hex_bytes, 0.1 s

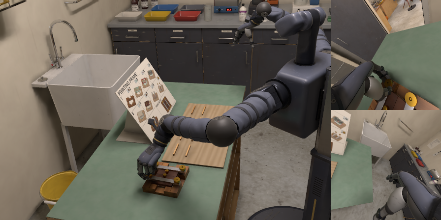R 365 673 1831, 0 100 0, -66 0 76, 96, tips 15 -12 123, 21 106 124, 4 106 125, -13 107 122, -28 104 102. L -140 909 1094, 0 100 -1, 81 0 58, 18, tips 15 -30 124, 24 -64 125, 6 -62 125, -10 -40 63, -21 -39 57. Base. Camera 966, -4 50 87, 100 8 0

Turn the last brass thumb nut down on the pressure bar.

8008008008008008000008008008008008008008008008008008008008008008008037F980C7EA7F9A1EF938008008008008008008018137F98018017E28018007F0800800800
